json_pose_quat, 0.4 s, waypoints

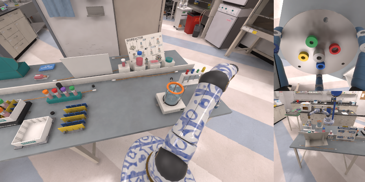R 397 -493 60, 0 1 -100, 100 -1 0, 142, tips 0 -85 144, 73 42 144, -73 42 144. Base. Head -12 48. Camera 18 134 690, 66 -14 -74, -21 -98 0
{"arm": {"position": [0.397, -0.493, 0.060], "rotation": [0.004, -0.710, -0.704, -0.001], "gripper": 0.142, "thumb": [0.000, -0.085, 0.144], "index": [0.073, 0.042, 0.144], "middle": [-0.073, 0.042, 0.144]}, "base": [0.000, 0.000, 0.000], "head": [-0.209, 0.837]}

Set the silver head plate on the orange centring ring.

{"arm": {"position": [0.404, -0.457, 0.134], "rotation": [0.005, -0.711, -0.703, -0.001], "gripper": 0.138, "thumb": [0.000, -0.060, 0.150], "index": [0.037, 0.023, 0.151], "middle": [-0.037, 0.022, 0.151]}}
